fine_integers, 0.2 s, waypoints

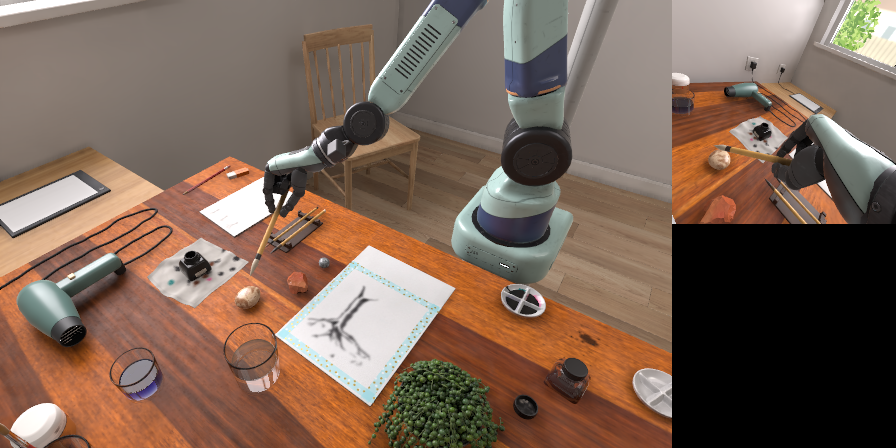R 384 -354 148, 38 -12 -92, 39 -88 27, 2, tips 16 31 124, 17 53 125, 6 44 66, -10 42 59, -22 41 54. Camera 776 118 601, -59 -49 -64, -62 79 -3
38428,-35423,14819,28122,6648,5196,214,1592,3123,12431,1693,5294,12473,641,4381,6632,-999,4183,5908,-2153,4058,5362

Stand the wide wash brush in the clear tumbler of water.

41406,-33136,17078,26746,8060,3771,0,1732,3533,12328,1713,4841,12379,640,4426,6579,-1011,4188,5903,-2110,4061,5368
